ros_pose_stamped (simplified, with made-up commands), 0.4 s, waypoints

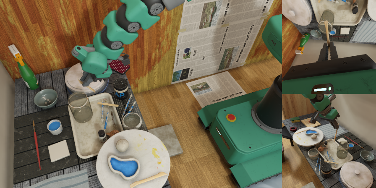R 835 -143 655, 50 -16 -85, -13 96 -26, 9. Camera 819 414 1234, -19 -60 -78, -95 31 -1
pose: {position: {x: 0.8351, y: -0.1435, z: 0.6555}, orientation: {x: -0.095, y: 0.957, z: -0.111, w: 0.251}}
gripper: {position: 0.0093}

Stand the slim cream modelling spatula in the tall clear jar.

pose: {position: {x: 0.8798, y: -0.1942, z: 0.6476}, orientation: {x: 0.141, y: 0.953, z: -0.021, w: 0.267}}
gripper: {position: 0.0076}
